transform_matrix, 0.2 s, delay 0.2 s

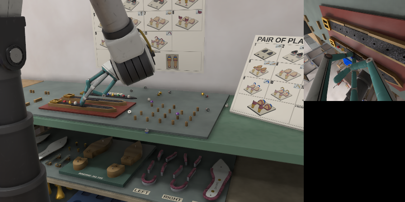R 401 61 36, -45 55 -70, -42 -83 -38, 33, tips 0 -11 200, -38 -22 123, -13 6 200. Base. Camera -457 -575 361, 88 37 -30, 38 -93 -3
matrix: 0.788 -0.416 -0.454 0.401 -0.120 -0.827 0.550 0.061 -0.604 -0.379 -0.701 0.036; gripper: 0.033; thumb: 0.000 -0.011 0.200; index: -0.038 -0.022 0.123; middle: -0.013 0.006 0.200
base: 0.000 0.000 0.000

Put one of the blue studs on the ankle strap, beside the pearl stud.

matrix: 0.788 -0.416 -0.454 0.401 -0.120 -0.827 0.549 0.061 -0.604 -0.378 -0.702 0.035; gripper: 0.037; thumb: 0.000 -0.014 0.199; middle: -0.016 0.008 0.200
